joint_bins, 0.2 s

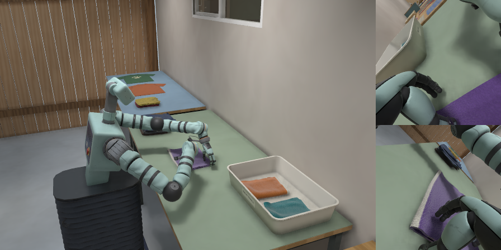R joints 50 54 -30 116 105 -82 3, 473 -120 31, 2 8 -100, 24 97 8, 54, tips 13 6 105, 18 73 105, 4 73 105. L joints 92 9 -52 46 101 -78 -7, 609 -124 31, -2 6 -100, -24 97 7, 49, tips 13 -9 104, 18 -70 105, 3 -70 105. Torso joints 151. Base. Camera -70 -1581 939, 33 86 -38, 93 -37 -3

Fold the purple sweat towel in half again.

124 127 128 127 125 130 124 171 128 128 128 128 128 128 128 128 128 126 127 127 126 126 131 125 156 128 128 128 128 128 128 128 128 128 128 128 128 128
